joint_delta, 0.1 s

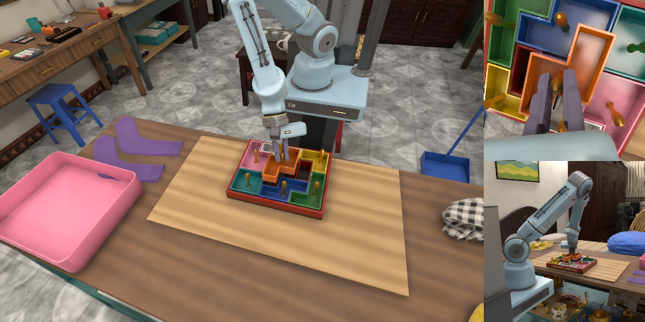R joints 45 44 49 127 -118 14 -112, 541 1 103, 44 27 -86, 49 -87 -2, 13. Torso joints 511. Base. Camera 1033 124 625, -62 -30 -72, -36 93 -8

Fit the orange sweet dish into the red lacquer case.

R502508504500490508502494 B500500500
